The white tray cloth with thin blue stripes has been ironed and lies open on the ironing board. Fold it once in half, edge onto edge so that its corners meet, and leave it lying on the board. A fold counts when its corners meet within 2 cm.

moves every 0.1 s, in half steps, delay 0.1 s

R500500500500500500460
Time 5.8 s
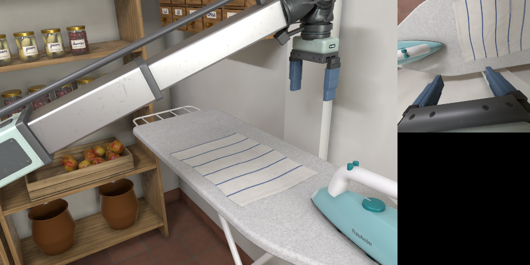C524 R563567448500600500451500587094e541518441

R487506508500502500460
R466516520500506500460
R443526531500512500500
R427532541500516500460
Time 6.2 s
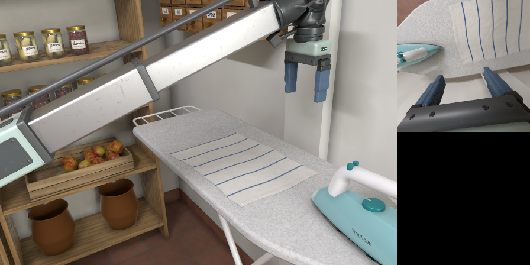C524 R558569451500600500454500589082e537519443

R419536544500516500460
R417538546500516500468
R417538544500516500500
R417538546500516500500
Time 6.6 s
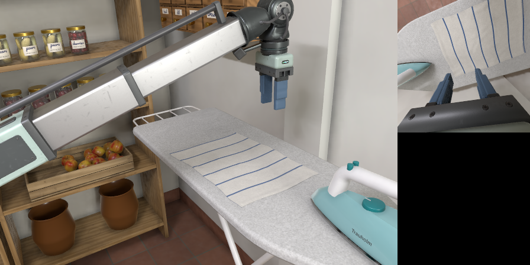C524 R540578460500600500466500594046e521527451

R419538544500516500500
R419538544502516501500
R421540545502516501500
R422542543499516502500
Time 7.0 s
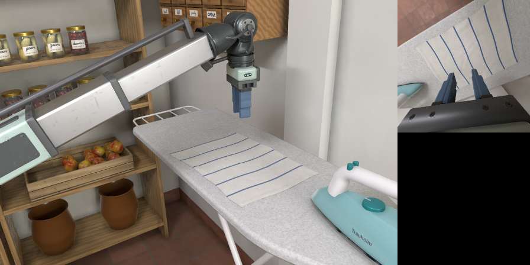C524 R520587471501600500479500598036e499537461

R417544546499518502500
R419542544500518500500
R419544544500516500500
R422546543502516501500
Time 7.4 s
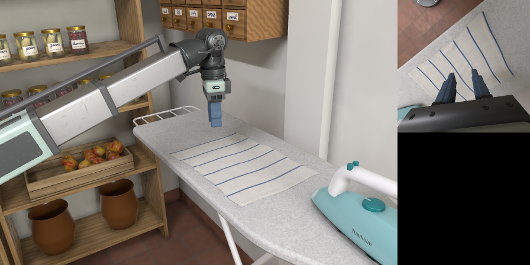C524 R504596480500600499491501600036e486544467

R424548542502516501500
R424550542500516500500
R427556541500516500500
R432562538500516500500
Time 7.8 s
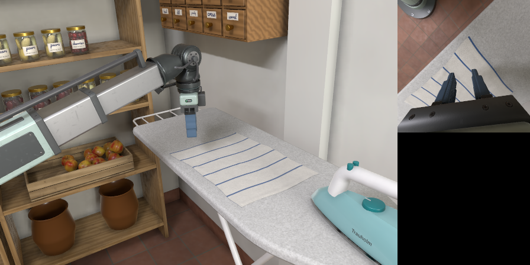C524 R485609490500600500505500600036e466557476

R445560530502514501500
R469550517502510501500
R485532507500506500500
R495514502
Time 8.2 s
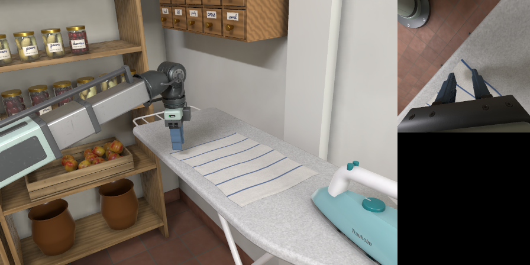C524 R477619495500600500513500599036e458565479

hold
hold
R500500500
hold
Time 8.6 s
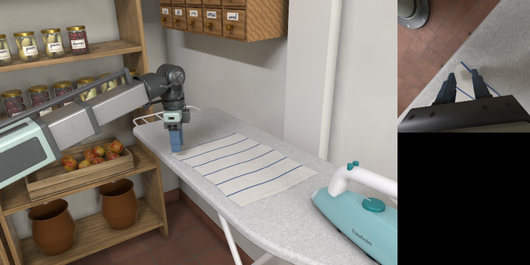C524 R477620495501600500513500599036e458567480

R500502500
R500508500
R500512500501500503500
R501512498
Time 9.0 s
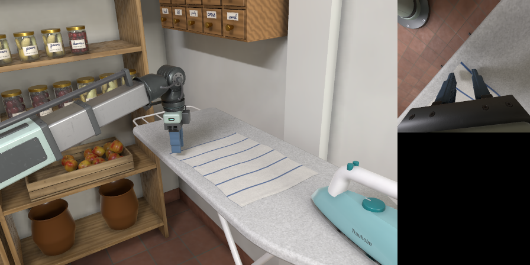C524 R477621495500600500513500599036e458567480

R503510499
R500510500
R500510500
R500512500
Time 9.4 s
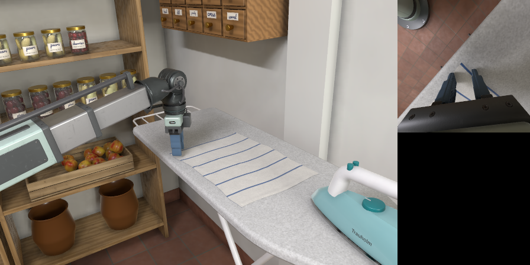C524 R477623495499600500513500599036e458569479

R500512500
R500512500
R500500500
hold
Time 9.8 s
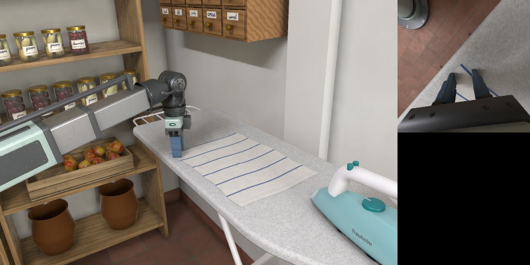C524 R477624495500600500513500599036e458570479

hold
hold
hold
hold
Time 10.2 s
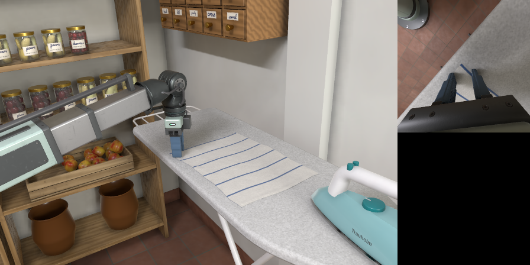C524 R477624495499600500513500599036e458571479

R500502500
R500504500500502500490
R501504498
R501504498500500500490
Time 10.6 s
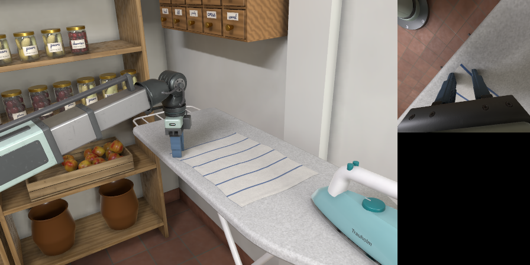C524 R477624495499600500514500599036e458571479

R501504498500500500490
R503504499500500500490
R503504497500500500490
R503504497500500500490
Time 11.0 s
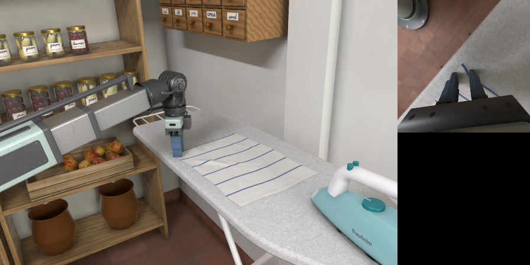C524 R477624494500600500514500599025e458571479

R501504498500500500490
R501504498500500500492
R501504498500500500495
hold
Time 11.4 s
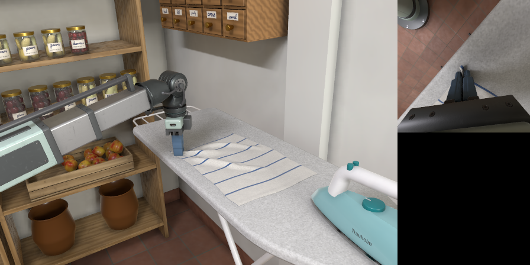C524 R478624494500600500514500599003e459571478

hold
R509476486500486500500
R516446472500470500500
R520432465500466500500
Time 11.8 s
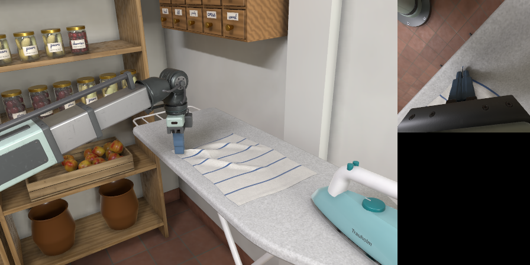C524 R480619491500600500503500600003e460566476

R524430460500468500500
R527430452500468500500
R528432450500466500500
R531436445498468499500
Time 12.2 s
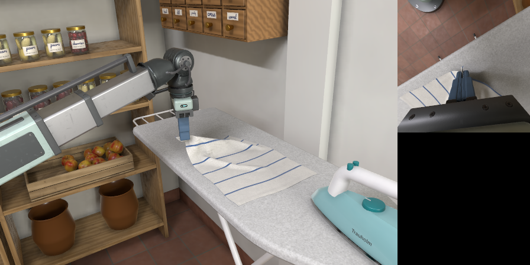C524 R485605482500600501481499598003e464555469

R533442441498468499500
R536450436500466500500
R536462436500466500500
R537478434500466500500
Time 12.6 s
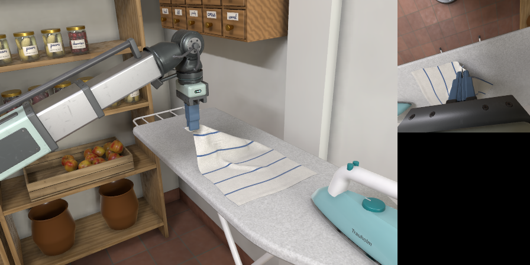C524 R492593469500600500456499590003e471544459

R536492436500468500500
R538508433498468499500
R537524434498468499500
R536536436500466500500
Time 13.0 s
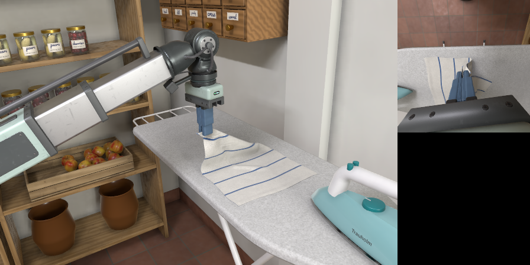C524 R500592454500600500435500576003e478542446

R535546440500466500500
R532556443498468499500
R529560446498468499500
R527564452500466500500
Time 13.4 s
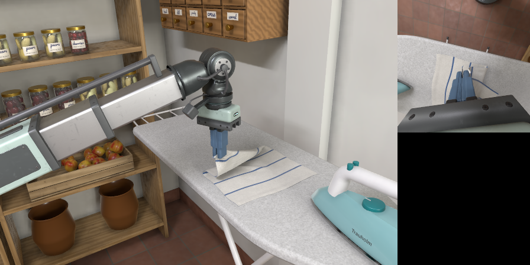C524 R508604441499600500418500558003e485551435

R525562458500466500500
R521562463501468498500
R517556468501470498500
R510534482500480500500
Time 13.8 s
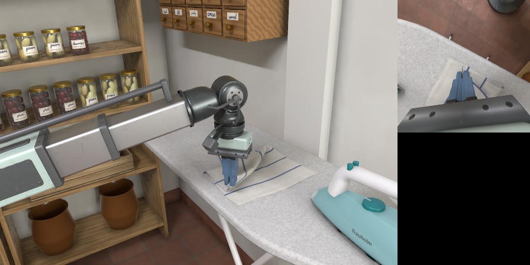C524 R513617432500600500406500535003e489563426

R504510495
hold
hold
R497506497
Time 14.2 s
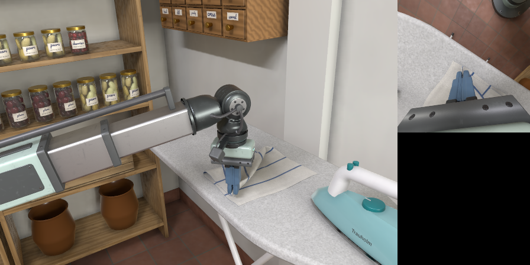C524 R514620431500600500405500530003e491567424

R496512494500500500533
R496512494
R497508497
hold
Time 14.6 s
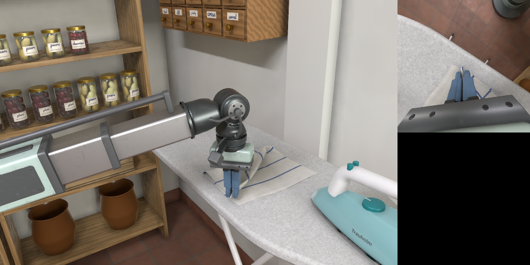C524 R513622429500600500405500530011e490569423

hold
hold
hold
hold
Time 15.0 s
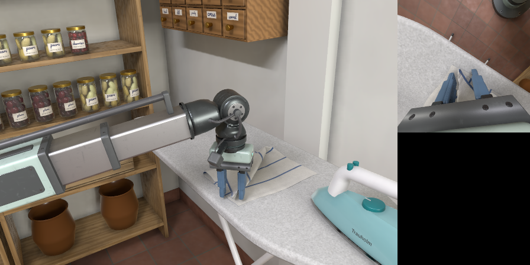C524 R513623429500600500405500530036e490569423

hold
R499480508500502500500
R499458521500504500500
R500454544498504499500
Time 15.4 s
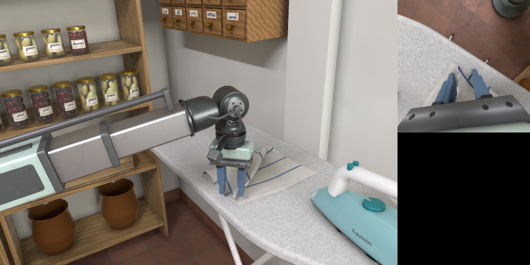C524 R513618432500600500405500531036e490565425

R500458568498504499500
R499468584500506500500
R498480586500506500500
R499492589500506500500
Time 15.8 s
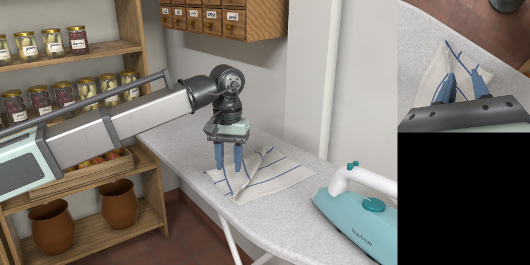C524 R513611446500600499406500535036e490559436

R499496589502506501500
R499502590502506501500
R497508588500504500500
R499514589500504500500
